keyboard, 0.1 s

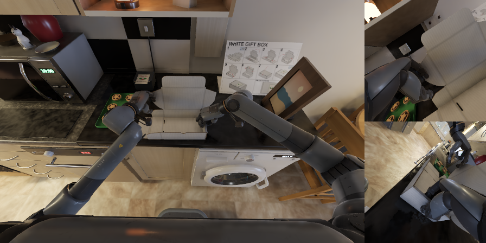R 116 549 407, -5 99 16, -100 -5 3, 3, tips 16 40 121, 25 59 124, 6 60 123, -13 42 57. L -146 452 449, 19 86 47, -8 49 -87, 33, tips 17 -22 124, 26 -72 125, 6 -71 124, -13 -40 66. Base. Head 1 52. Camera 590, 0 79 61, 100 0 0

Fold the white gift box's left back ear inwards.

R> x3 L> a1 f2 w15 k1 e2
